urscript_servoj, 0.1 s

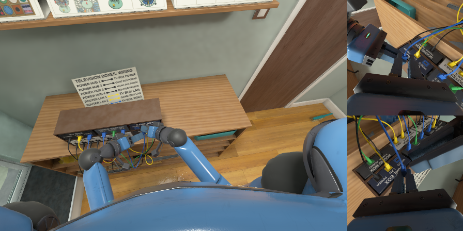R joints -35 -11 126 13 -59 42, 429 78 203, 56 62 -54, -11 71 70, 10. L joints 10 -23 138 46 -83 5, 386 105 212, 51 -64 -57, 11 71 -70, 19. Torso joints 702. Base. Camera 98 -12 833, 52 -9 -85, -17 -99 0
servoj([-0.6037, -0.1893, 2.1983, 0.2288, -1.0368, 0.7368]) # right
rq_move(228) # right
servoj([0.1698, -0.4051, 2.4154, 0.8104, -1.4563, 0.0881]) # left
rq_move(203) # left
set_torso([0.702])
set_base([0.000, 0.000, 0.0000])

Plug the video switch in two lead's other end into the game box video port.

servoj([-0.6036, -0.1887, 2.1973, 0.2284, -1.0362, 0.7366]) # right
rq_move(255) # right
servoj([0.2090, -0.4094, 2.4376, 0.8273, -1.4943, 0.0775]) # left
rq_move(165) # left
set_base([0.000, 0.000, 0.0001])
